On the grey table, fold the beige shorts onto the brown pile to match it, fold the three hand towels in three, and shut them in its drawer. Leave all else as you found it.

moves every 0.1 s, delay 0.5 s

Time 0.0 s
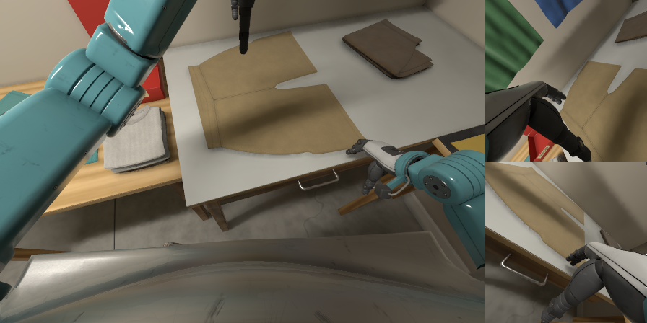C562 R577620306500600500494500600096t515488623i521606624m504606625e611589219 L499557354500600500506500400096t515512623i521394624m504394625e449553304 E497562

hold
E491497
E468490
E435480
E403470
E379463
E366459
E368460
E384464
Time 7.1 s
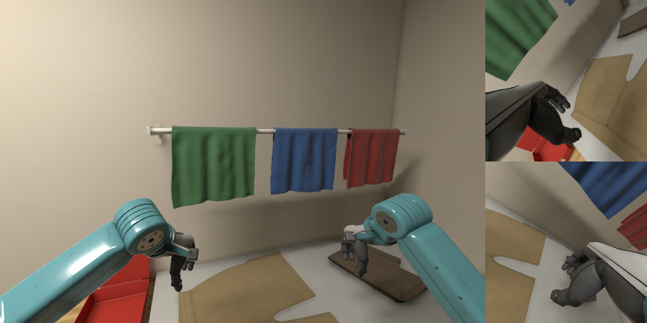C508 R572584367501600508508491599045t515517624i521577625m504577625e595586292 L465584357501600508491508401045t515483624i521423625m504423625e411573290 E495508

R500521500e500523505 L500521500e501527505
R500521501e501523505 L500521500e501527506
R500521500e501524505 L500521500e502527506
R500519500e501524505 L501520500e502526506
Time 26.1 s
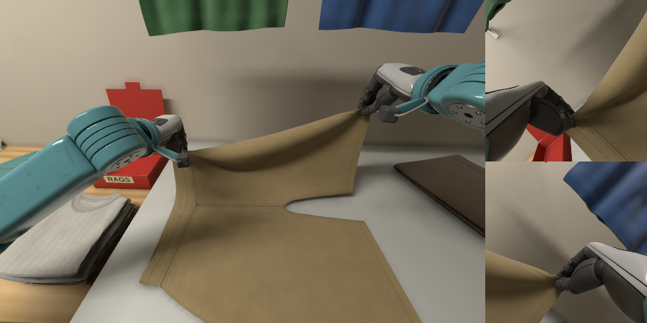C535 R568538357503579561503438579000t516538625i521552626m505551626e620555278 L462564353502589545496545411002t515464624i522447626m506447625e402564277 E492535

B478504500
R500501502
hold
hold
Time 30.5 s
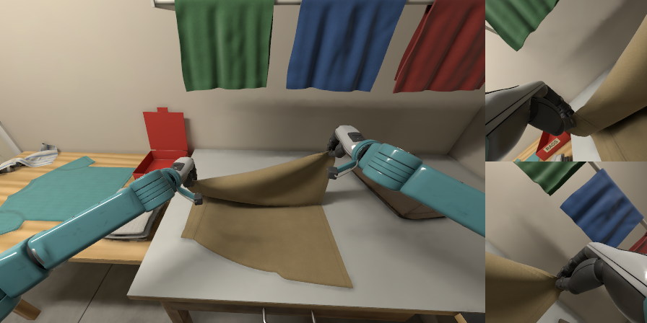C535 R565576373503579562503438579000t516538625i521552626m505551626e619569278 L459602370502589545496545411002t515464624i522447626m506447625e404579276 E492535

E487550
hold
hold
hold
hold
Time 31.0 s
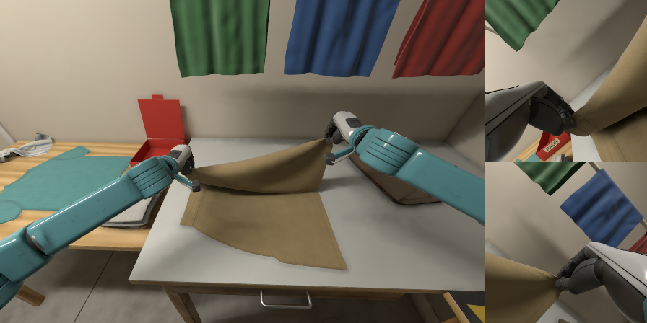C542 R560573376501579562501438579000t516538625i521552626m505551626e617566283 L455600369501589545499545411002t515464624i522447626m506447625e402577274 E490542

hold
hold
R500500499
R501500494501500500500 L500501498501500500500
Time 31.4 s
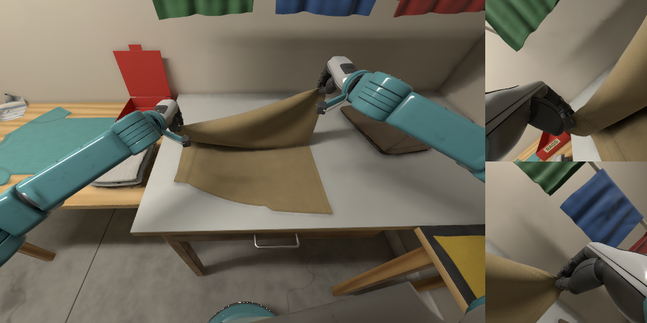C550 R555571380498579562498438579000t516538625i521552626m505551626e615564288 L450597369499589545503545411002t515464624i522447626m506447625e401574272 E488550

R501501488503500500500 L500501495503500500500
R501502483504500500500 L500502493504500500500
R501503478504500500500 L501503491505500500500
R502505474505500500500 L500505490506500500500
R502507471506500500500 L500506489507500500500
R501509470507500500500 L501506489508500501500
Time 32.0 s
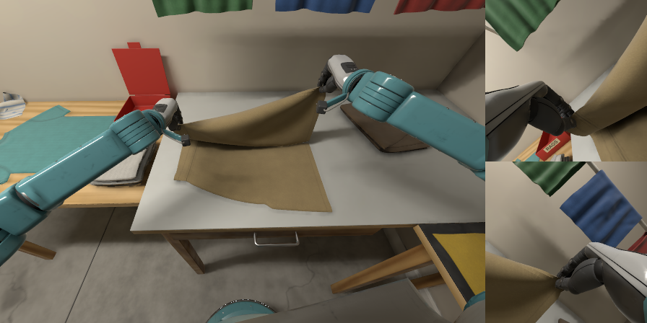C550 R555571377498577563498437577000t516538625i521552626m505551626e617564287 L450597368499588547503547412002t515464624i522447626m506447625e400575271 E488550

R501510471507500500500 L501507489508499501500
R502512472507500501500 L500507489508499500500
R502512473506500500500 L501508490508500500500
R502514473506500500500 L501508491507500500500
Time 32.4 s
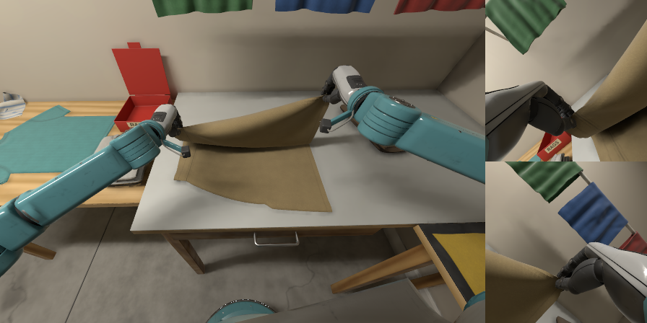C550 R556573367498572569498431572000t516538625i521552626m505551626e622562280 L450599364499584554502554416002t515464624i522447626m506447625e398579266 E488550

R501516474506500500500 L500508491506500500500
R501518475505500500500 L500509491506500500500
R501521476505500500500e501504492 L500510492506500501500e500507489
R502523477506501500500 L500510492505500501500
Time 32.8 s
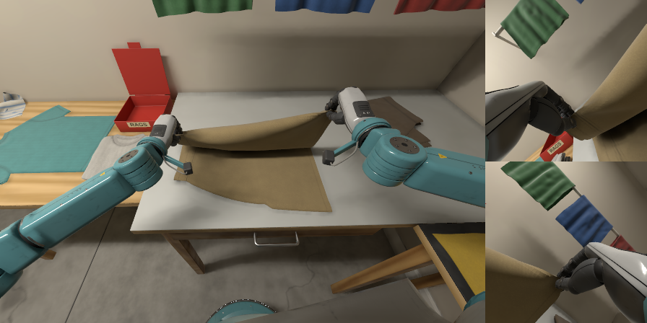C550 R557577355498565576498424565000t516538625i521552626m505551626e626561272 L450602360498577564502564423002t515463624i522447626m506447625e398585260 E488550

R502524478506500500500 L499510493505500500500
R501525479505500500500 L500511493506500500500
R502525480505500500500 L500510494506500500500
R502525482505500500500 L500510494505500500500
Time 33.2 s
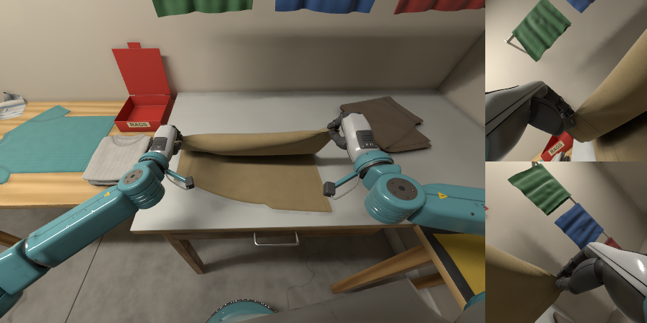C550 R557586343497557582498418557000t516538625i521552626m505551626e627562268 L451606356498570571502571430002t515463624i522447626m506447625e398590255 E488550

R501526484505500500500 L500511495505500500500
R501527485504500500500 L500512495504499500500
R501527486503500500500 L500511495504499500500
R502526488503501500500 L499510496504500500500
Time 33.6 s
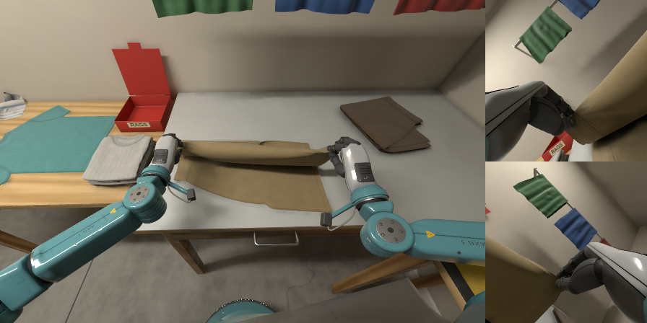C550 R558597334497550586499414550000t516538625i522552626m505551626e627568263 L451610354498565576502576435002t515463624i522447626m506447625e399594250 E488550

R501524489503500500500 L500510497503500500500
R501521492503500500500 L500509498503500500500
R501517494 L500508498503500500500
R501514495501500500500 L499506499
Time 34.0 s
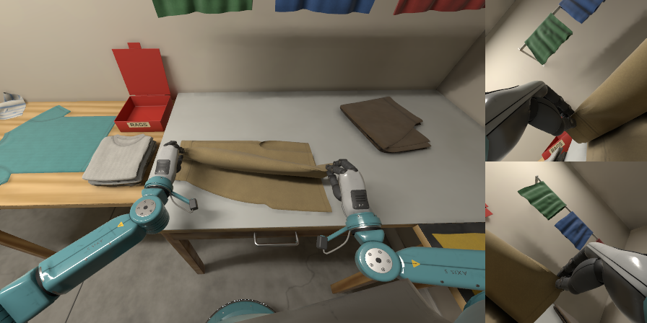C550 R558607328497545589499411545000t516538625i522552626m505551626e624575259 L451614352497560580502580440002t515463624i522447626m506446625e401597247 E488550

R501510497501500500500 L499504499501500500500
R501505499
L500501500
hold
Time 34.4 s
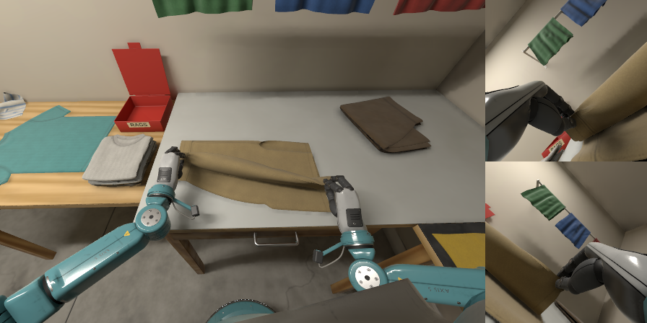C550 R559615325497542591499409542000t516538625i522552626m505551626e621581256 L451618351498557582502582443002t515463624i522447626m506446626e403599244 E488550

R500500500
R500499500
R500495504 L499497502
R500489510 L499494504
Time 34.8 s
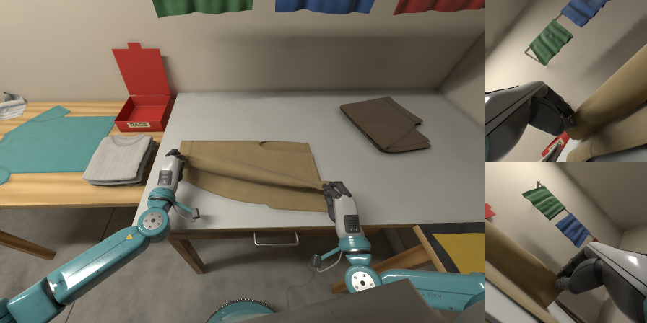C550 R559618324497541591499409541000t516538625i522552626m505551626e620582255 L451619350498556583501583444002t515463624i522447626m506446626e403599244 E488550

R500484515499500500500e504490511 L499491506
R500480518 L500489508
R499476523499500500500 L500487511
R499474526498500500500 L500487512
R499472528 L500486514499500500500e499494513
R499472529498500500500 L500486515e499493514
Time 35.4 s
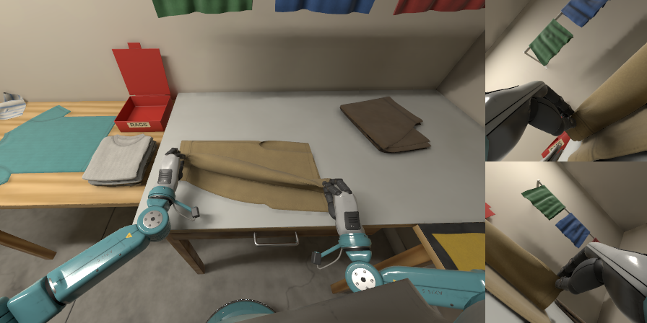C550 R559615327497541591499409541000t516538625i522552626m505551626e621580258 L451618352498556583501583444002t515463624i522447626m506446626e403599245 E488550

R499473531 L500487516e501493514
R499474531499500500500 L499487516
R499475531498500500500 L499488516
R499476531 L500489517
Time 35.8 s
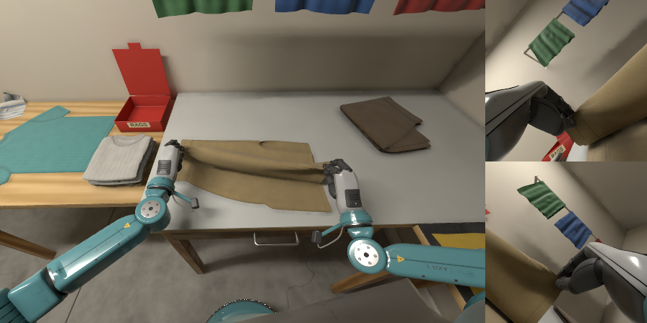C550 R558603339497543590499410543000t516538625i522552626m505551626e623575263 L450611357498557582501582443002t515463624i522447626m506446626e403597249 E488550

R499477532 L500489518
R499479533 L499490519
R498479533 L499490520
R498479534 L500490521
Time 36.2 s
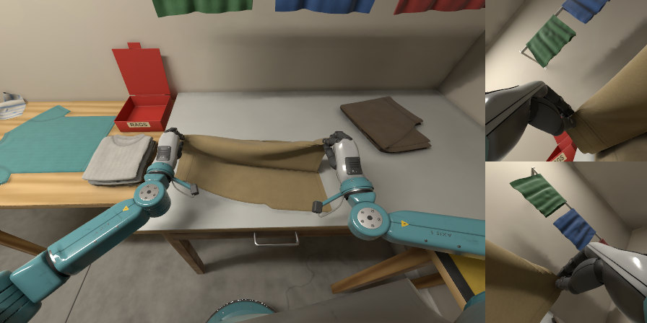C550 R558592352498546589499411546000t516538625i522552626m505551626e623571268 L450606364498557582501582443002t515463624i522447626m506446626e404594255 E488550

R498480534e491499518 L499491523
R498481535 L500492523
R499482536 L500492524e509488518
R499483535 L499492524
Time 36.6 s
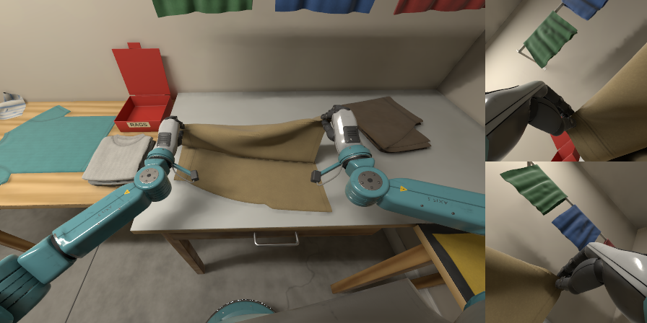C550 R557583366498547588499411547000t516538625i522552626m505551626e621572274 L450602372498557582501582443002t515463624i522447626m506446626e407591261 E488550

R498485533 L499493524
R498487531 L499494522
R499489526 L499495519
R499491522 L500496515
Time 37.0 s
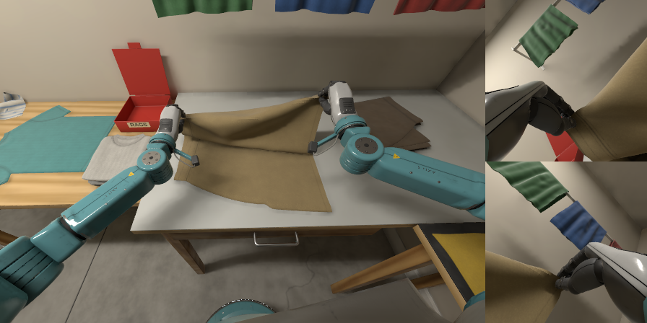C550 R556576379498547588499411547000t516538625i522552626m505551626e616572282 L450599381498557582501582443002t515463624i522447626m506446626e411588268 E488550

R499494516 L500497511
R499496511 L499498508
R500498506 L500499505
hold
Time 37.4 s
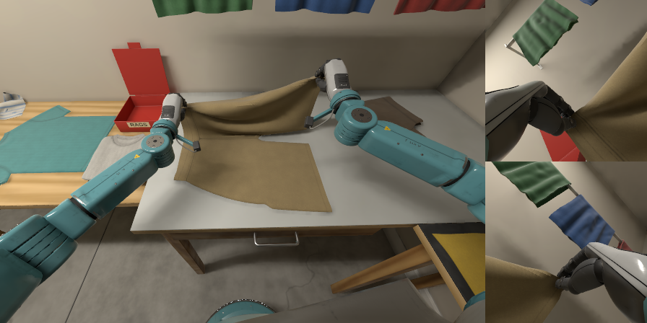C550 R556569395497547588499411547000t516538625i522552626m505551626e609573289 L449596392498557582501582443002t515463624i522447626m506446626e416584275 E488550

hold
hold
hold
hold
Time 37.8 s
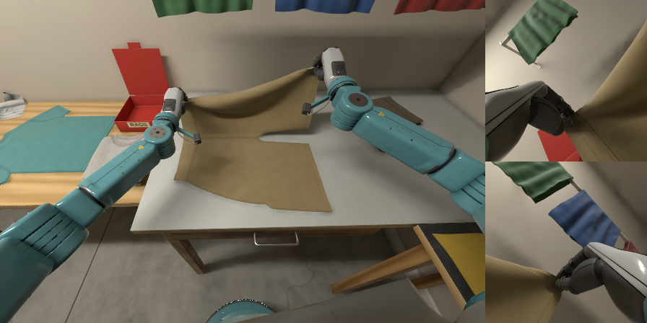C550 R555567400498547588499412547000t516538625i522552626m505551626e606573292 L449595396498557582501582443002t515463624i522447626m506446626e419582277 E488550

hold
hold
hold
hold
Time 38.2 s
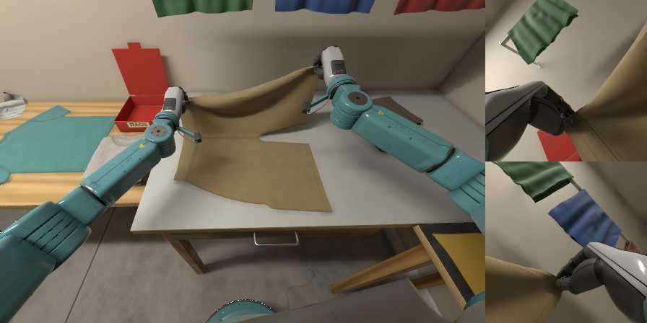C550 R555567400498546589499411546000t516538625i522552626m505551626e606573292 L449595396498557582501582443002t515463624i522447626m506446626e419582277 E488550

hold
hold
hold
hold
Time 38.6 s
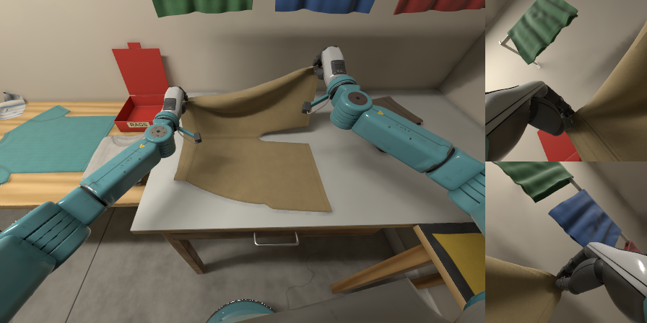C550 R555567400498546589499411546000t516538625i522552626m505551626e606573292 L449595396498557582501582443002t515463624i522447626m506446626e419582277 E488550

hold
hold
R500500494 L500500495
R500500487501500500500e508497494 L500500489
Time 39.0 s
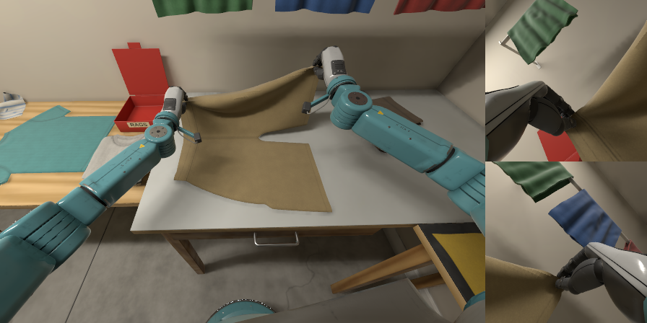C550 R555567400498546589499411546000t516538625i522552626m505551626e606573292 L449595396498557582501582443002t515463624i522447626m506446626e419582277 E488550

R501501481502500500500 L500500484502500500500
R501502477503500500500 L501500481
R502504473504500500500 L500502479503500500500
R501506470504500500500 L500503478503500500500e488509485
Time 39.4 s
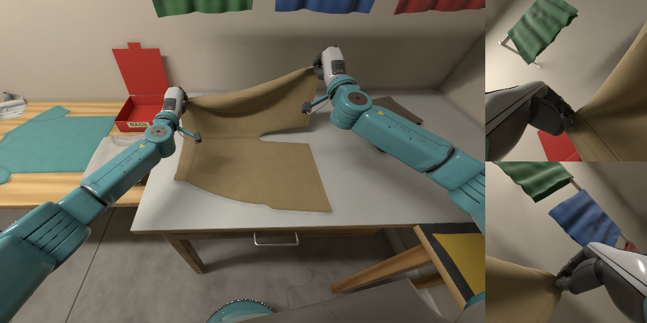C550 R555567399497546589499411546000t516538625i522552626m505551626e607573292 L449595395498557582501582443002t515463624i522447626m506446626e419582277 E488550

R501508470503500500500 L501504479503500500500e489508486
R502510471503500500500 L501505481
R502515473 L500507482501500500500
R501519474502500500500 L500508484501500500500
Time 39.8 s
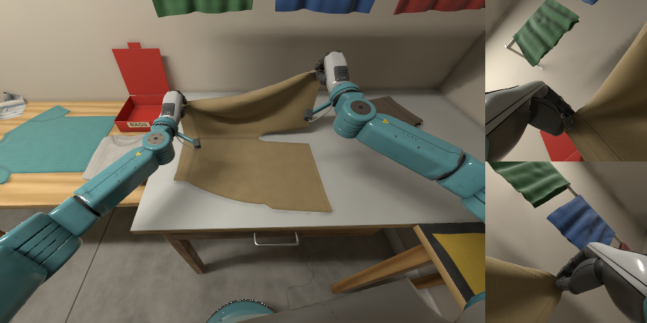C550 R556568389497543590499410543000t516538625i522552626m505551626e612573286 L450595388498555584501584445002t515463624i522447626m506446626e414586271 E488550

R501523475502500500500e506502487 L500510485
R501526476502500500500e505503488 L500511485501500500500
R501528476502500500500e503505488 L501512486502500500500
R501528476502500500500 L500513486
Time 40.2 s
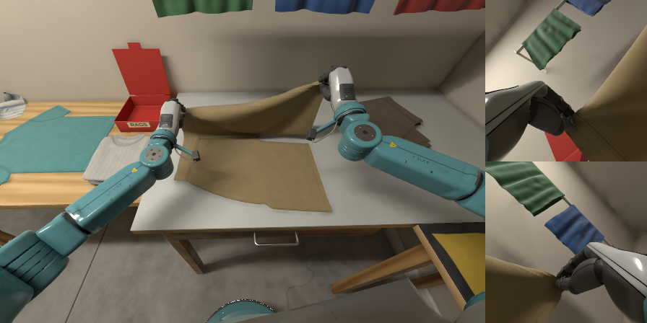C550 R556571378497539592499408539000t516538625i522552626m505551626e617573279 L450597380498552585501585448002t515463624i522447626m506446626e410590265 E488550

R502527476502500500500 L500512486
R501526476 L500512487
R501525477 L501512487
R501524477 L500512487
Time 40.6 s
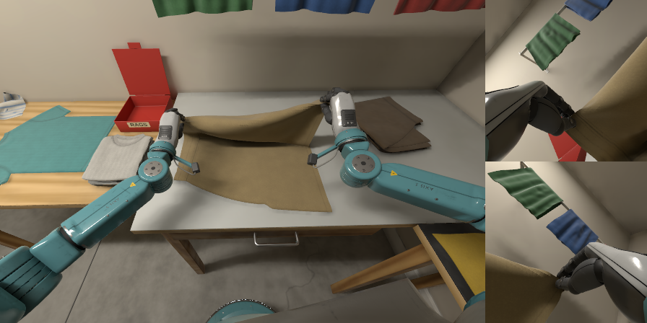C550 R557583366497536593499407536000t516538625i522552626m505551626e619575273 L450602373498551586501586449002t515463624i522447626m506446626e408593260 E488550

R502525477 L500512487
R502525477499500499500 L500512487499500500500e496503492
R501525477 L500512487e496502493
R501524478499501500500 L500512488499500500500
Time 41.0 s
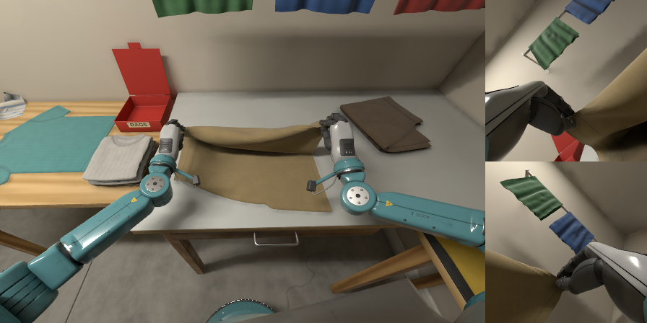C550 R557593357497535594499406535000t516538625i522552626m505551626e620578268 L450607368498551586501586450002t515463624i522447626m506446626e408596255 E488550

R501522479 L500511489
R501520482499500500500 L500510490
R501518485 L500510492499500500500
R501516487499500500500 L501508494
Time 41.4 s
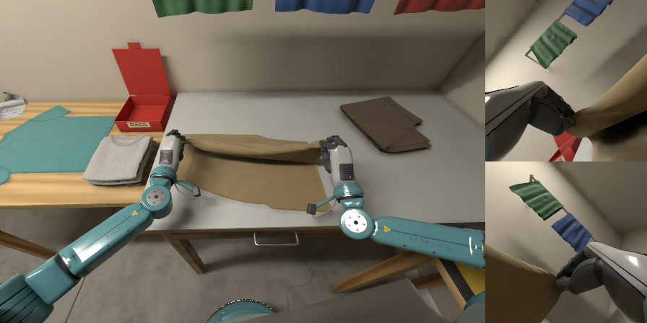C550 R558603347497535594499406535000t516538625i522552626m505551626e620580263 L450612362498551586501586449002t515463624i522447626m506446626e406598251 E488550

R501511490 L500505495
R500508493 L500504496
hold
hold
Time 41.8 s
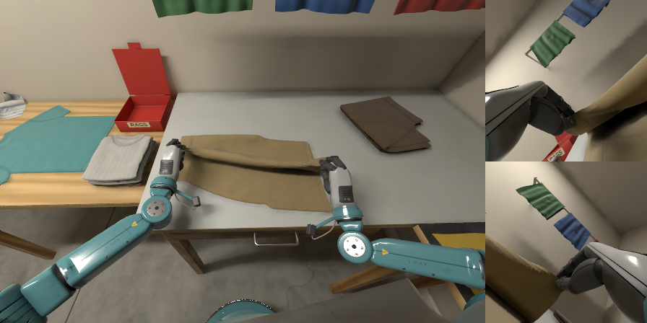C550 R559613339497536593499407536000t516538625i522552626m505551626e619583259 L450617357498552585501585448002t515463624i522447626m506446626e406599248 E488550

hold
hold
hold
R501500501
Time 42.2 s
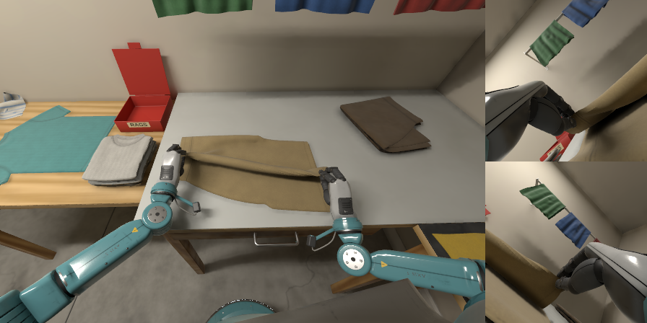C550 R559617335497537593499407537000t516538625i522552626m505551626e618585258 L451619355498553585501585447002t515463624i522447626m506446626e406600247 E488550

L499500501
hold
L500500500
hold
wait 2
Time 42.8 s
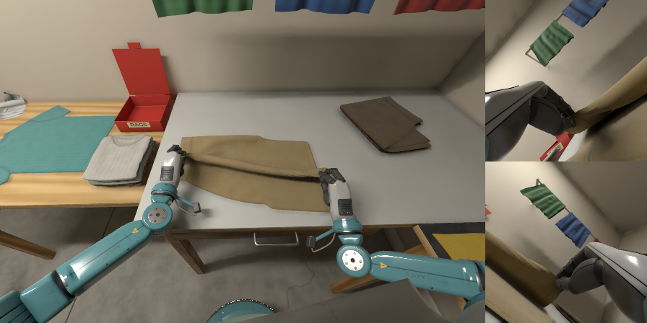C550 R559617335497537593499407537000t516538625i522552626m505551626e618585258 L451619355498553585501585447002t515463624i522447626m506446626e406600247 E488550

R500502497498500500500 L500502498499499500500
R500505494496500500500 L499503496497499500500
R501506493495500500500 L499504494497500500500
R501505494495500499500 L499504494497500500500
R501505494495500499500 L500504495497500500500
R501506493496500500500 L499504495497500500500
R501506493496500500500 L499504495497500500500
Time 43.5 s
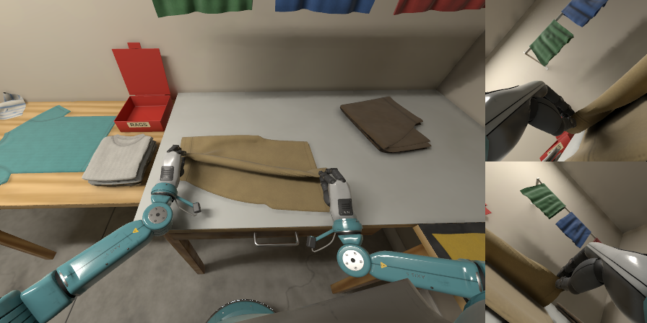C550 R559618334497539592499408539000t516538625i522552626m505551626e618584257 L451620355497554584502584446002t515463624i522447626m506446626e406600246 E488550

R501505494496500500500 L500504495
R501503496497500500500 L500503497499500500500
hold
hold
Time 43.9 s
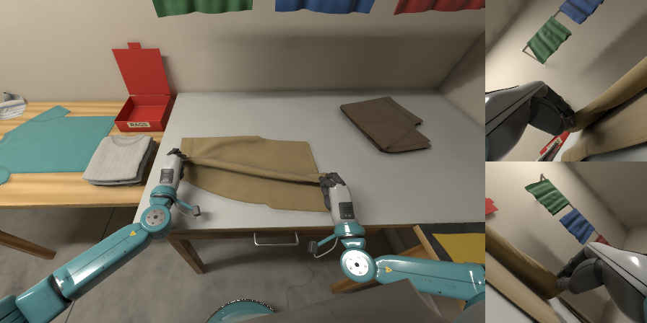C550 R559621331497546589498411546000t516538625i522552626m505551626e620583256 L450622352498558581501581442002t515463624i522447626m506446626e404600245 E488550

hold
hold
Rt503534483i497478489m500490494 Lt504469486i497523489m499510495
Rt501516493i499493496m500501498 L499499499499500500500t502485494i499506497m498500498
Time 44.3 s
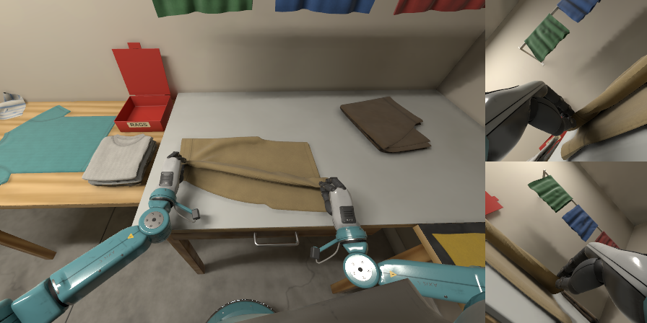C550 R559623329497550587498413550000t516538625i522552626m505551626e620582256 L450623351498560580501580440002t515463624i522447626m506446626e404600244 E488550

R500499499499500500500t499495498i500511500m500513499 Lt500505500i499490499m498489500
R500499498t499486499i499517500m500518500 L500499499t500512500i499484500m498487499
Rt499483500i499519499m500517500 Lt500515500i499482499m499486499
R500500499t499487501i499511499m500509501 L501500498t500511500i500489499m499492500
R500499499t500496500i500503499m500502500 L500500498499500500500t500504500i500497499m500497500
R500499499499500500500 L500499498i500501500
R500499499t500501500i500498500
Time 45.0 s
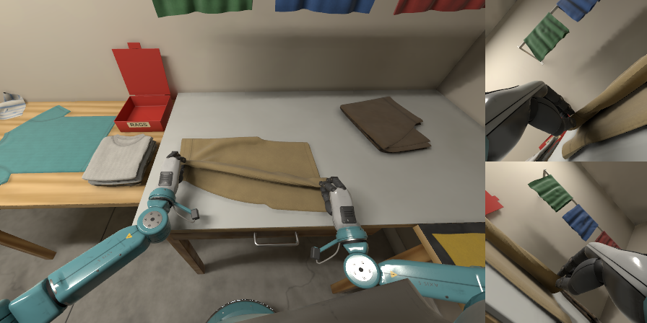C550 R559622329497551586498414551004t516538623i522557626m504558624e621582256 L450623350498561579502579439008t515464624i521442626m505440625e403600244 E488550

L500500499i500501500
R500500499 Lt500499500
Re500499503
hold
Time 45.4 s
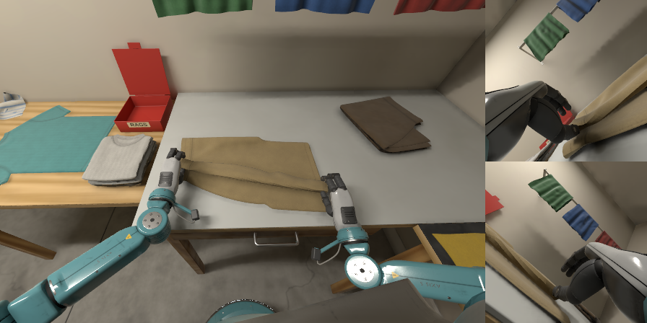C550 R560622328498551586498414551031t515524624i521570625m504570625e621581256 L450623350498561579502579439032t515477624i521429625m504430625e403600243 E488550

hold
hold
hold
B491502500
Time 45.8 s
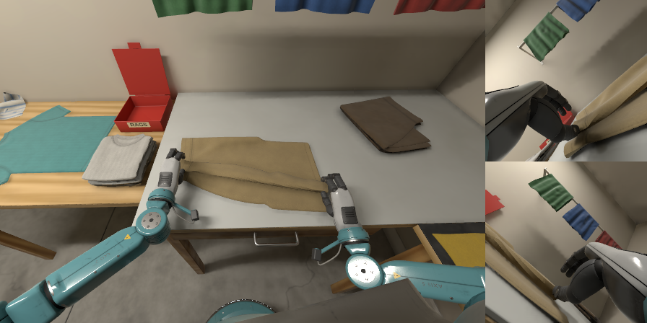C550 R560622328498551586498414551030t515524624i521569625m504570625e621581256 L450623349498561579502579439031t515476624i521430625m504430625e403600243 E488550

B476504500
B463507500
B458508500
B463507500
B477504500
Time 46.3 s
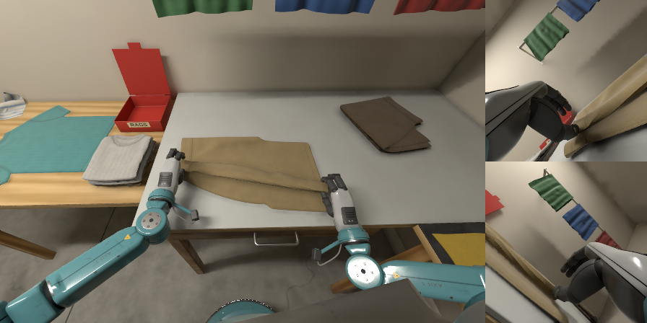C550 R560623327498552586498414552030t515524624i521569625m504570625e621581255 L450623349498562579502579438030t515476624i521430625m504430625e403600242 E488550

hold
hold
hold
hold
